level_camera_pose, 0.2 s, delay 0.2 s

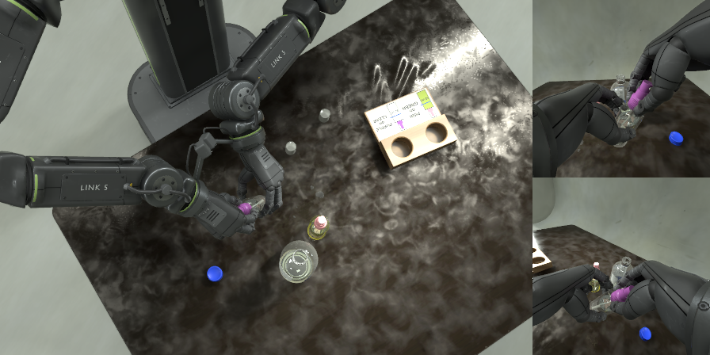R -39 1111 218, 35 90 27, 67 -3 -74, 15, tips 12 25 104, 20 52 105, 4 53 105, -8 34 51, -17 34 46. L -23 1145 234, -24 79 -57, -83 14 54, 31, tips 13 -17 105, 20 -61 106, 5 -60 105, -9 -36 47, -18 -35 43. Base. Camera 1287, 0 97 24, 100 0 0
R490778305535590527567497426015t500500500i500500500m500500500r500500500l500500500 L494786308476579443417514554031t500500500i500500500m500500500r500500500l500500500 B500500500

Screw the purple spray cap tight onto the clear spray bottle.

R490778305534590528478536409000t504527488i498485495m501485493r500500497l500501498 L494786309487577438412519543016t501469489i498517495m499516494
